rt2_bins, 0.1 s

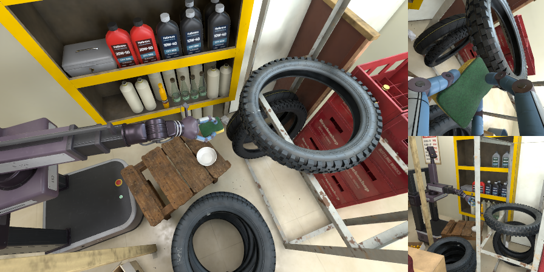R 810 -74 835, 86 6 -50, 31 -85 43, 46, tips 0 -37 147, 22 12 147, -26 19 148. Camera 650 -465 1553, 14 44 -89, 94 -34 -2

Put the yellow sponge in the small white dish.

0 128 128 120 128 128 128 199 128 128 128 128 128 128 128 128 128
